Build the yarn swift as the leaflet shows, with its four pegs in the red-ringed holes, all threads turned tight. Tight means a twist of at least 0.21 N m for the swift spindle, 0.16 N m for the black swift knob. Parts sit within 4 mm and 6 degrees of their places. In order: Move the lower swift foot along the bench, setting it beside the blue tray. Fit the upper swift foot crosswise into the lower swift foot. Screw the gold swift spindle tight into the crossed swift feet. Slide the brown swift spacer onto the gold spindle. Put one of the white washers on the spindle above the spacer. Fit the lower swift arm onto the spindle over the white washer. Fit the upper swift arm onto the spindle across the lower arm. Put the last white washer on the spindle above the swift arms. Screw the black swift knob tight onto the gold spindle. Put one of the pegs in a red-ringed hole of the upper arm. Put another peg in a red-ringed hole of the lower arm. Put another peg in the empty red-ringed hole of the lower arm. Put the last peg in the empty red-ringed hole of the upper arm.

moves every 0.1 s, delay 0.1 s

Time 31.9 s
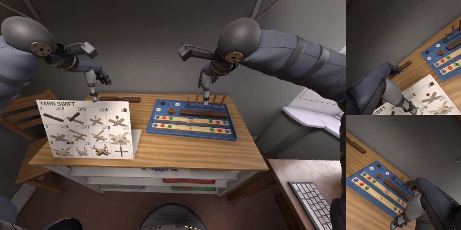C546 R529570340500600500504500600096t515488623i521606624m504606625r487607622l472604602e605542297 L431570347500600500496500400096t515512623i521394624m504394625r487393622l472396602e375564281 E502546

hold
B500500498
B500500493
B501500486
B502500478
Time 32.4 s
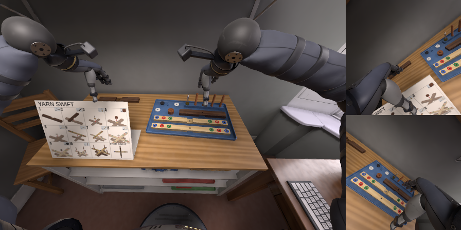C546 R529570340500600500504500600096t515488623i521606624m504606625r487607622l472604602e605542297 L431570347500600500496500400096t515512623i521394624m504394625r487393622l472396602e375564280 E502546

R502500500 B502500470
L502500501 B502500464
B503500458
B504500452
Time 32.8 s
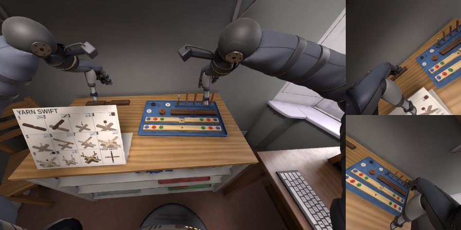C546 R530570340500600500504500600096t515488623i521606624m504606625r487607622l472604602e604542298 L431570347500600500496500400096t515512623i521394624m504394625r487393622l472396602e374564279 E502546

B504500446
B504500441
B504500436
R501500499 B505500431
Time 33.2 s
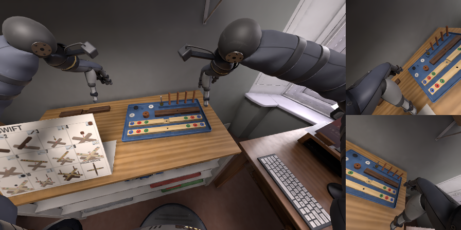C546 R530570340500600500504500600096t515488623i521606624m504606625r487607622l472604602e603542299 L431570347500600500496500400096t515512623i521394624m504394625r487393622l472396602e374564277 E502546

L501499500 B505500427
R501500500 B505500423
L501500500 B506500420
B506500418
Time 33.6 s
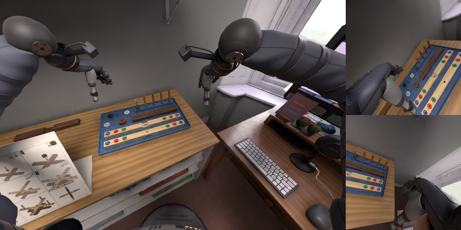C546 R530570340500600500504500600096t515488623i521606624m504606625r487607622l472604602e603542299 L431570347500600500496500400096t515512623i521394624m504394625r487393622l472396602e373564277 E502546

B506500416
B506499415
B506499414
B506499415
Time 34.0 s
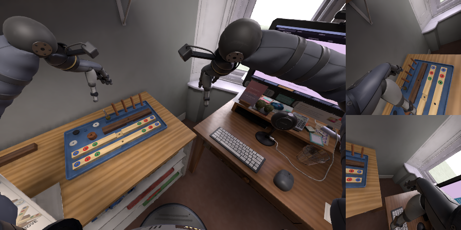C546 R530570340500600500504500600096t515488623i521606624m504606625r487607622l472604602e603542299 L431570347500600500496500400096t515512623i521394624m504394625r487393622l472396602e373564277 E502546

B506499416
B506499417
B506499419
B505499422
